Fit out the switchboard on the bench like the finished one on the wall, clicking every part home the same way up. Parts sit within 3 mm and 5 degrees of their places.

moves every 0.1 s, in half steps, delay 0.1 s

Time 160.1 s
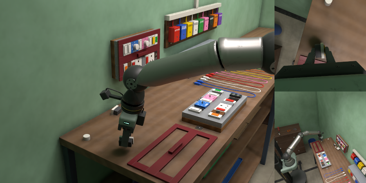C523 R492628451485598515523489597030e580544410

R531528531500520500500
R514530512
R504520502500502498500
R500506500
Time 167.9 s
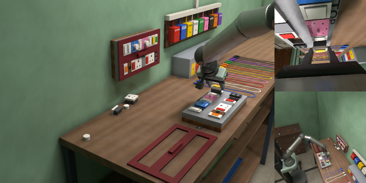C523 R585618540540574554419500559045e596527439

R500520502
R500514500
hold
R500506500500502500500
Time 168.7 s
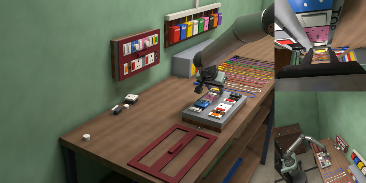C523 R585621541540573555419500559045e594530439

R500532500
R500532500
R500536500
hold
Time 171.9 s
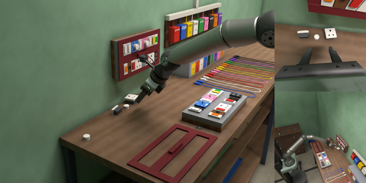C523 R500621520453578540551487585055e589538440

R416508482492508516500
R436506484
R466502493500500504500
R488500498
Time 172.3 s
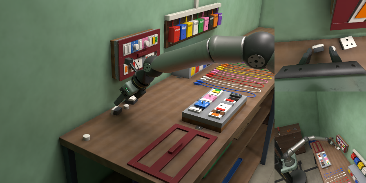C523 R481622515446575539558500582055e582552440

hold
hold
hold
hold
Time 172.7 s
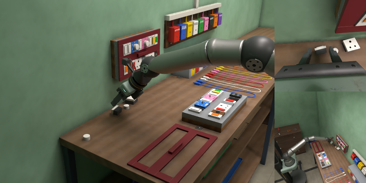C523 R479622515445574538557500582055e581553441

R494524506500500498505
R486544512500502498500
R484548512
R488536508
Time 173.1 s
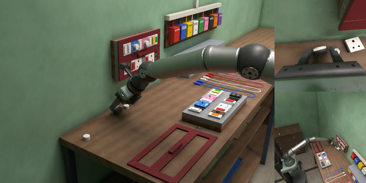C523 R477629517446575539558499581060e580559442

R492526506
R494516504
R496506502
hold
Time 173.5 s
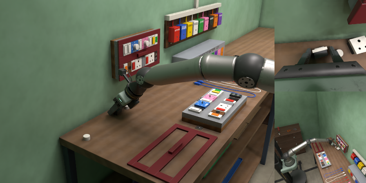C523 R476634518446575539558499581060e579566444

hold
hold
R500500500500500500460
R500500500500500500460
R500500500500500500460
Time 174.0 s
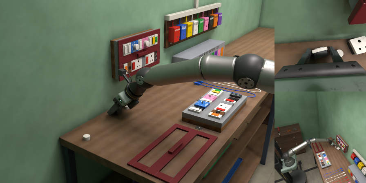C523 R476634518446575539558499581048e579567445

R500500500500500500490
R504486498500500500490
R508462492500500500490
R518434489498496498500
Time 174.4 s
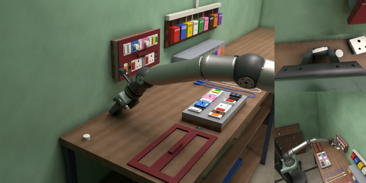C523 R476633518446575539558499581045e579566444

R532418485498488494500
R548424485496472488500e538408507
R562448486495452482500e551422533
R570472490495440482500
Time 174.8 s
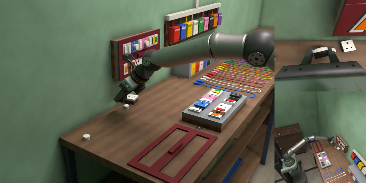C523 R483617515445577532549498587045e585548443

R572484488494436486500
R570494488492434490500
R570504490492434494500
R570510492492434500500
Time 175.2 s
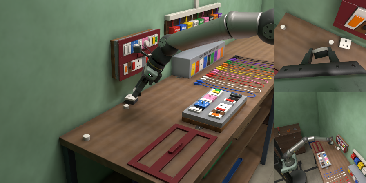C523 R499612512446584503503498600045e597537456

R570514490492434506500
R572526492492434512500
R570536492491436518500
R560552494491448518500
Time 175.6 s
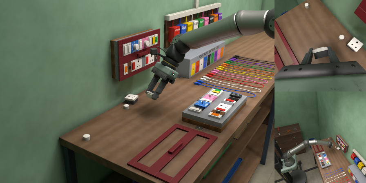C523 R514615510449582472454502589045e608538470

R540570497494466512500
R520572499496480506500
R508558498
R504536500
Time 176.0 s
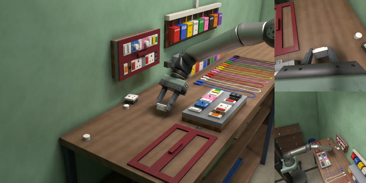C523 R523629508453575454430500571045e612548480

R500514500
hold
R500500500
hold
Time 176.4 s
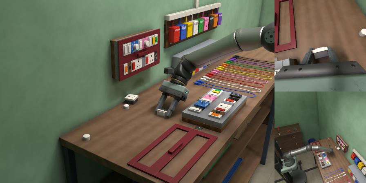C523 R524634508453575453430500571045e612551481

R500500502500500500512
R500502502
R500502500
hold
hold
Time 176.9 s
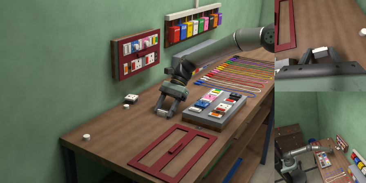C523 R524634509453575453430500571057e612551481

hold
R502490502502500498500
R506474506508500496500e496474486
R508470504518498487500e485458466
R502480498533498473500
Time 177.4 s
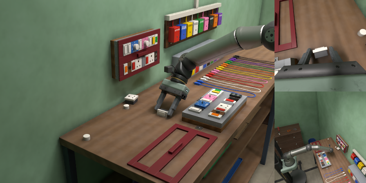C523 R524631509454577456430499571057e612548479

R496488494545496463500
R494488494553494459500
R494488494555494456500
R494490492553494453500
